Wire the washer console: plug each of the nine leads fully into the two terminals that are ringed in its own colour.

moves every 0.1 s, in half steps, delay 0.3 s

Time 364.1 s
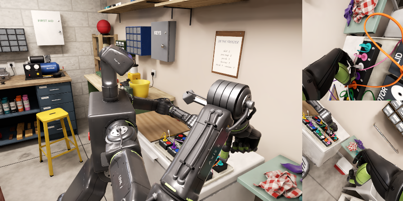C520 R557577360500600500570500572012t518528607i517566608m506544574r490540566l479539560e502582309 L582650475499593536400500498000t518464606i519447608m507456574r490460566l479461559e520608525

L495532503t501493498i501505498m500500497l501500497
L495538503i501506498m500500497r500500497
L496540502t501492498m500500497l500499498
L496542502
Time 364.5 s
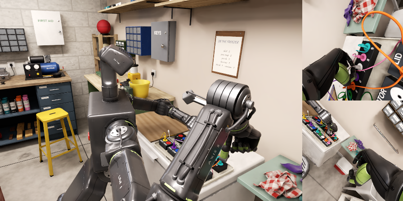C520 R557577360500600500570500572012t518528607i517566608m506544574r490540566l479539560e502582309 L582652475500594535400501498000t517465606i519448607m507456572r490460564l479461558e519609525

L496542505505500507500t501491498i501508498m500500498r500499498l500499499
L495544506509500508500
L493544508511500509500t502490497i502510497m500500498r500499498l500499498
hold
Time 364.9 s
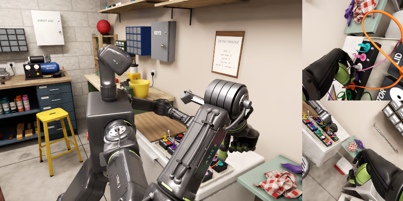C520 R556577360500600500570499572012t518528607i517566608m506544574r490540566l479539560e501582309 L582652475501594535400502498000t517465605i519447606m507456569r490460562l479460556e519610525

hold
L495538506t502489496i502511496m500500499r500499499
L495518506t502491497i502509498m499500500
L495494506t501498500i500500501m500500502r500500502l500500502
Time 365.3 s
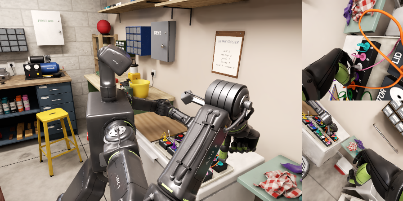C520 R556577360500600501570499572012t518528607i517566608m506544574r490540566l479539560e502582309 L582652475500592539400501498000t517464604i519446605m507456567r490459560l478459554e520609523

L495482503t500505502i498491502m500500506r500501505l501502505
L495476503t500507501i495488501m500500506r500500504
L496478502t499508501i497489501m500500506r499500503l500501504
L496488502t499506500i498495500r500500502l500500502
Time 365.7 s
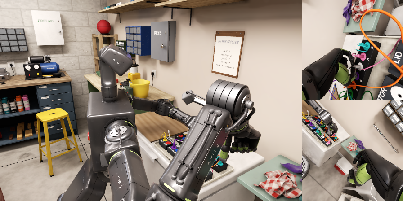C520 R557578360500600500570500572012t518528607i517566608m506544574r490540566l479539560e502583309 L582652475497592539400498498000t518465606i523447607m506456567r490458559l478459554e520609523

L497494500t500502500
hold
Lt500499500r500501501
Lt500499500
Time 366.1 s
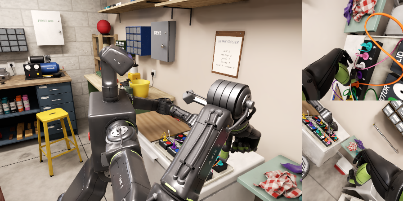C520 R557577360500600500570500572012t518528607i517566608m506544574r490540566l479539560e502582309 L582648475497592540400498498012t517473607i518435608m506456574r490459564l479461559e521607524

hold
hold
R496498505 L497494503
R498506524502502501500 L499486502
R499514550503504503500 L498476499
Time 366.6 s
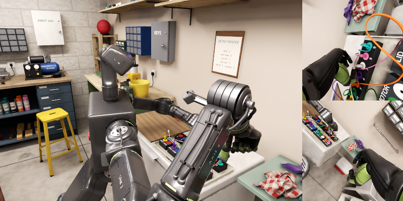C520 R557577360500600500570500572012t518528607i517566608m506544574r490540566l479539560e502582309 L582648475497592540400498498012t517472607i517434608m506456574r490460566l479461560e521607524

R498524575505506504500 L499468483
R498530594506508505500 L498460469
R497532601506510505500 L492438469497500500500e517468480
R497532601506510505500 L483418480493502499500e514446496
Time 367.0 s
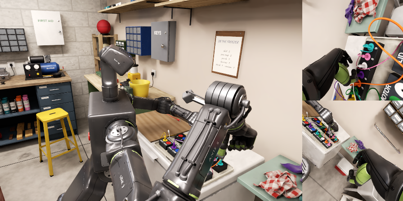C520 R557580367499600502571500570012t518528607i517566608m506544574r490540566l479539560e503582309 L582645475497592540400498498012t517472607i517434608m506456574r490460566l479461560e521606524

R497530601507510504500 L461422511493506499500e494446537
R496530602507510504500 L444436547492506501500e475462566
R496532602506510505500 L436448569490506499500e459466581
R496532602506510505500 L434454573490506499500e448462587
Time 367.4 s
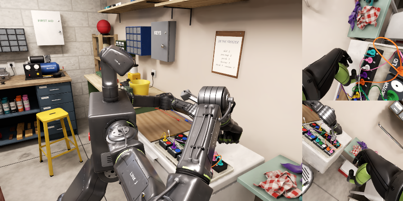C520 R558587389494600506576500565012t518528607i517566608m506544574r490540566l479539560e512581313 L579631469498593537400498499012t517472607i517434608m506456574r490460566l479461560e524599520

R497532601507510504500 L433456572490504502500e442470582
R499534599509510505500 L431458570490504502500
R499532597509510505500e567496563 L434454570492506501500
R497532598507510504500e566496573 L433458572490506502500
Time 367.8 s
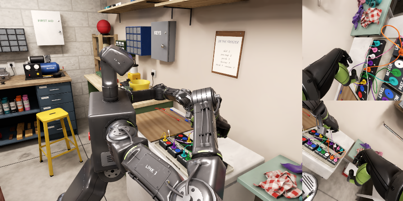C520 R557595412491599511581500559012t518528607i517566608m506544574r490540566l479539560e528579321 L566620483501595531400499504012t517472607i517434608m506456574r490460566l479461560e516590538

R497530601507510501500 L433456572490506502500
R497532601507510504500 L433456572492506501500
R497534598507510504500 L434456570492504501500
R499534597507508504500 L434458570492504503500
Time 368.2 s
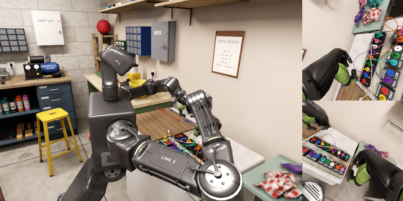C520 R557602433489598518585500553012t518528607i517566608m506544574r490540566l479539560e543578336 L552611498501597524400499508012t517472607i517434608m506456574r490460566l479461560e500587554

R499532597509508502500 L436456569492506503500
R499532597509510502500e531514593 L436456569492506501500
R499532597509510502500e524514592 L436456569492506501500
R499532597509510502500e518520592 L437456567490506502500
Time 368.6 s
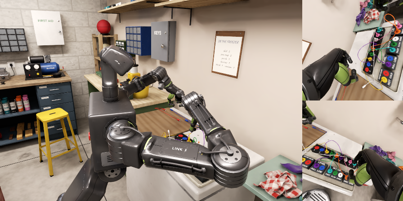C520 R557610456487596524588501547012t518528607i517566608m506544574r490540566l479539560e555581356 L538602513501598517401499513012t517472607i517434608m506456574r490460566l479461560e479585566

R498534594509510502500e509524590 L435456566490506502500
R500532595509510502500e504524590 L437456567492504503500
R500532595509510502500e498526591 L438456565492504503500e416494491
R501532594509510502500e491528590 L438456563492506501500
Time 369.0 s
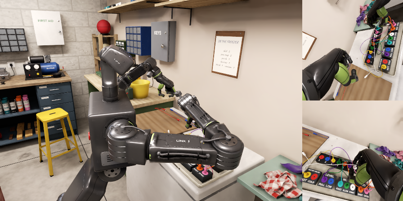C520 R557617478486594530591500541012t518528607i517566608m506544574r490540566l479539560e561584376 L524592528502599510402500517012t517472607i517434608m506456574r490460566l479461560e453583571

R501532585509510502500e488522582 L441460560493506502500
R498524575507508501500 L449462553493504502500
R501518554504506501500 L460472540495504503500
R501508533504504501500 L471478528
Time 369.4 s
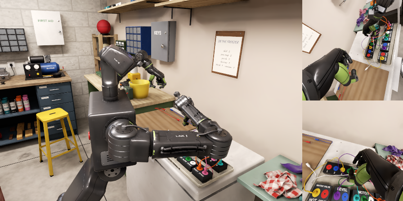C520 R557625500487592536594500534012t518528607i517566608m506544574r490540566l479539560e560590396 L511583543501600504402500521012t517472607i517434608m506456574r490460566l479461560e433581568

R501504511 L481486516499502502500
L489490506
L494494500500500500500
hold
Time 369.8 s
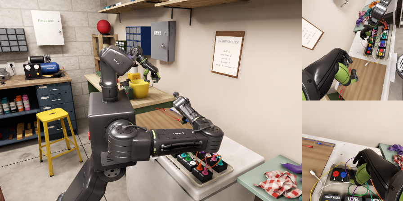C520 R557629511487591540595500530012t518528607i517566608m506544574r490540566l479539560e558593408 L503578552500600500403500524012t517472607i517434608m506456574r490460566l479461560e428582567

hold
hold
hold
L500498494
R500498494 L499498492
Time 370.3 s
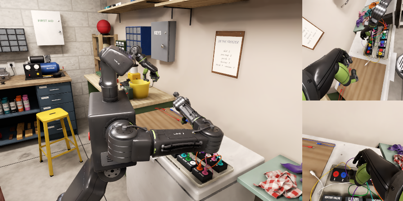C520 R558629511487591540595500530012t518528607i517566608m506544574r490540566l479539560e558593408 L502577553500600500403500524012t517472607i517434608m506456574r490460566l479461560e427582567

hold
hold
R498496499
hold
B500501499
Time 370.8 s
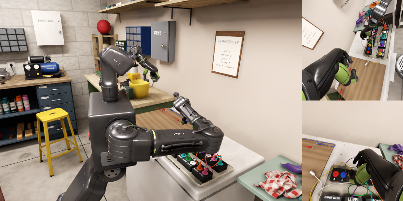C520 R558629510487591540595500530012t518528607i517566608m506544574r490540566l479539560e558593408 L502577552500600500403500524012t517472607i517434608m506456574r490460566l479461560e427582567

B497507497
B494515492
B490524487
B487532483
B484540479
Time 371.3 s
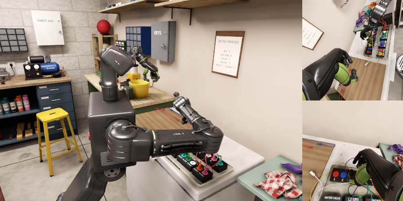C520 R558629511487591540596500530012t518528607i517566608m506544574r490540566l479539560e557593409 L502577553500600500403500525012t517472607i517434608m506456574r490460566l479461560e427582568

B482546476
B481550473
B480552472
B479554471
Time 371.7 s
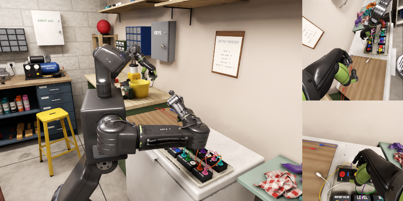C520 R551629518490591541597500524012t518528607i517566608m506544574r490540566l479539560e547593415 L498577563500600500405500530012t517472607i517434608m506456574r490460566l479461560e424582580

B479555471
B480553471
B481550473
B482546476
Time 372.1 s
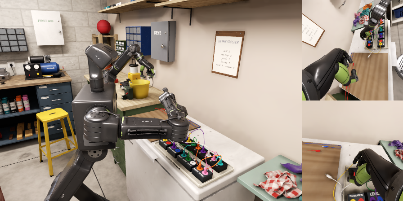C520 R543629530493591541599500516012t518528607i517566608m506544574r490540566l479539560e530593428 L495577580500600500408500538012t517472607i517434608m506456574r490460566l479461560e423582602

B484540479
B487533482
B490525486
B493517491
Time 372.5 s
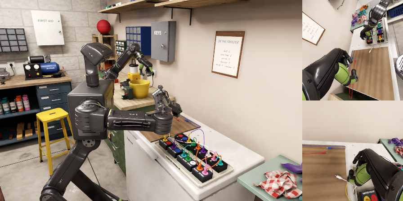C520 R537629542497591542600500508012t518528607i517566608m506544574r490540566l479539560e515593440 L492578595500600500411500545012t517472607i517434608m506456574r490460566l479461560e423582624

B497508496
hold
hold
hold
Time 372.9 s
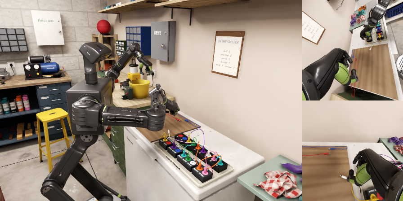C520 R534629547498591542600500504012t518528607i517566608m506544574r490540566l479539560e508593447 L492578602500600500413500549012t517472607i517434608m506456574r490460566l479461560e424582635

hold
hold
hold
hold
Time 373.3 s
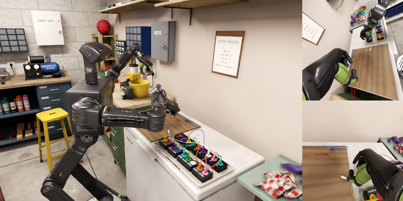C520 R535629546498591542600500504012t518528607i517566608m506544574r490540566l479539560e508593448 L492577601500600500413500549012t517472607i517434608m506456574r490460566l479461560e424582636

hold
hold
R497518497
R496542499
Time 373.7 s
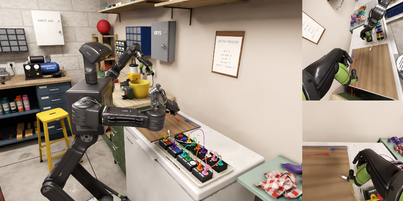C520 R535629547498591542600500504012t518528607i517566608m506544574r490540566l479539560e508593448 L492577602500600500413500549012t517472607i517434608m506456574r490460566l479461560e423582636

R496566499
R495582496e493542502
R495590496501502498500
R495586496
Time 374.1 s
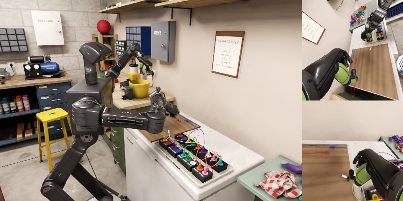C520 R534635547498591542600500504012t518528607i517566608m506544574r490540566l479539560e507596448 L492577602500600500413500549012t517472607i517434608m506456574r490460566l479461560e424582636

R494572498
R495556496
R497538497e495516503
R497520497
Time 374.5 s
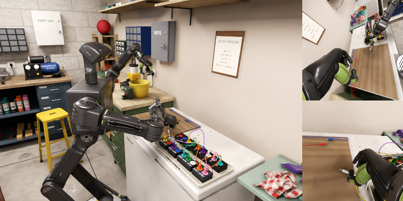C520 R534654547499591542600500503012t518528607i517566608m506544574r490540566l479539560e505607448 L492577602500600500413500549012t517472607i517434608m506456574r490460566l479461560e424582636

R498506499
hold
hold
hold
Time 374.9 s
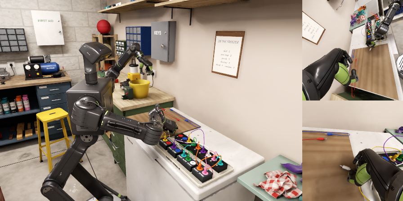C520 R534662547499591542600500503012t518528607i517566608m506544574r490540566l479539560e504611448 L492577602500600500413500549012t517472607i517434608m506456574r490460566l479461560e423582636

R499502504
R498508511500498500500
R497514516
R498516514500498500500
R498516509
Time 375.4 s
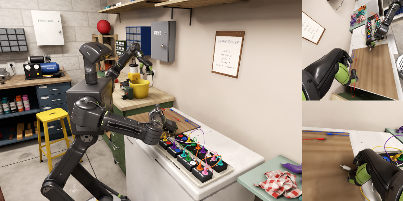C520 R534663548499591542600500503012t518528607i517566608m506544574r490540566l479539560e504612449 L492577602500600500413500549012t517472607i517434608m506456574r490460566l479461560e423582636

R497516503
R497512500
R498508499
hold
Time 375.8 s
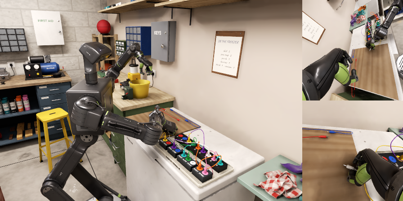C520 R534667551498591542600500505012t518528607i517566608m506544574r490540566l479539560e503614452 L492577602500600500413500549012t517472607i517434608m506456574r490460566l479461560e423582636

hold
Rt499500500
hold
Rt499504500i500495500
R496498499
R494496500t500504500i501495500
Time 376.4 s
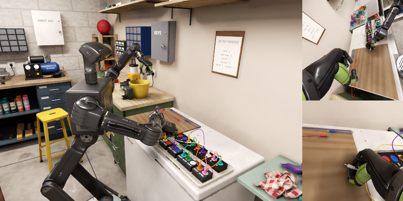C520 R534668551498591542600500505011t518528606i517566608m506544574r490540566l479539560e502615453 L492577602500600500413500549012t517472607i517434608m506456574r490460566l479461560e424582636

R497494500t500503500i501495500
Ri500495500
Rt500502500i500495500
Rt500502500i500495500
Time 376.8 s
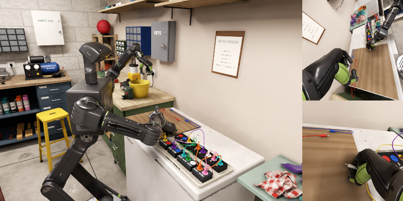C520 R533668551498591542600500505005t517532606i518561608m506544574r490540566l479539560e502615453 L492577602500600500413500549012t517472607i517434608m506456574r490460566l479461560e424582636

Rt500500499i500498499
Rt501503498i501496497m500500498r500500498l500500498
Rt501506496i501494495m500500497r500500497l501500497
Rm500500497
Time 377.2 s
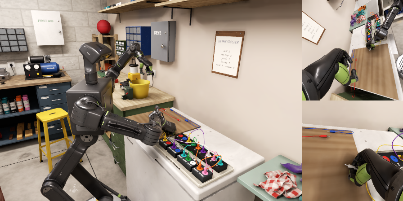C520 R534667551498591542600500505001t517534607i518557609m506544574r490540566l479539560e502615453 L492577602500600500413500549012t517472607i517434608m506456574r490460566l479461560e424582636

R498494499t500508497i501493497m500500497r500500497l501501497
R497474497m500500497r500500497
R500448494497498500500m500500497l500500498e513466498
R504422483490492499500i502492496m500500497r500500497l500500498e521438494
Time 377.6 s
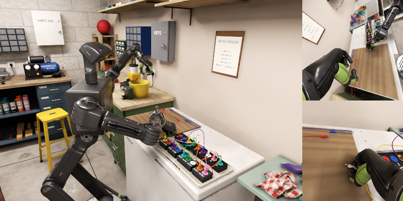C520 R534667551498591542600500505000t518535605i519556607m506544571r490540563l479539557e502615453 L492577602500600500413500549012t517472607i517434608m506456574r490460566l479461560e424582636

R508404472483488496500
R509398465477484496500m500500497r500501497l500501498
R511402459476482498500
R513412448474480496500t501507496m500500497r500501498l500501498
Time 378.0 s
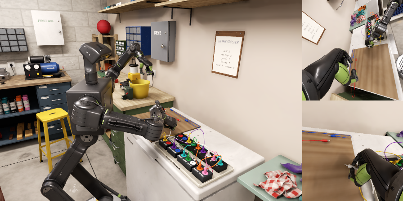C520 R534655549497593537600499508000t517535606i519556608m506544567r490540560l479540554e505608452 L492577602500600500413500549012t517472607i517434608m506456574r490460566l479461560e424582636

R517428435473480495500e506428466
R522454419474480493500
R524478407475480492500i500492495m500501499r500501499l500501499
R527492402475482492500
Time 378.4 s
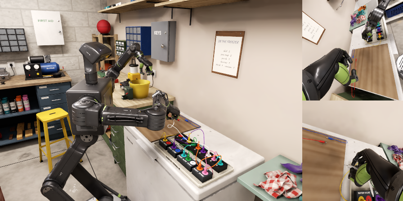C520 R537635539497598519597499522000t518535606i520556608m506544564r490541557l478541552e508592447 L492577602500600500413500549012t517472607i517434608m506456574r490460566l479461560e423582636

R527496402477482490500
R526498403477482490500r499502499e485480437
R524498402475482489500t501506497i502493496e483478440
R524498402476482488500t501504498i501496497e478484436
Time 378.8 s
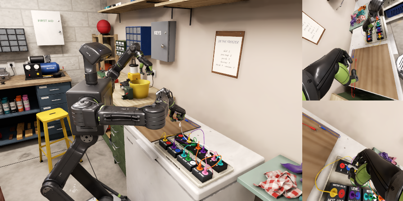C520 R543631518502600500593499536001t518535606i519556608m506545563r490542556l478542551e507583434 L492577602500600500413500549012t517472607i517434608m506456574r490460566l479461560e424582636

R524500402478482489500t501503499i501496498m500500501r500500501e476490437
R525500400478484489500t500503499l501499501e471490435
R525498400479484487500m500500502
R523500401479482485500r500500501
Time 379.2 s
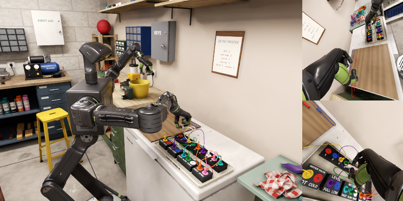C520 R549631496511598483587498549001t518535606i519556608m506545563r490543556l478542551e503579419 L492577602500600500413500549012t517472607i517434608m506456574r490460566l479461560e423582636

R523502401479482485500
R523512403479482485500t500504498
R522524410480482483500e461512448
R515548431482484484500i501495497m500500499r500500499e472518465
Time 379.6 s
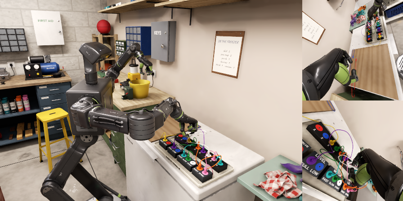C520 R556631474525592470580499560001t518534606i519556608m506545565r490543557l479541552e495578405 L492577602500600500413500549012t517472607i517434608m506456574r490460566l479461560e423582636

R508566454486486488500l500501500
R502564473492492493500l500501499
R503548484t500505498i500494497m500500499
R499532492
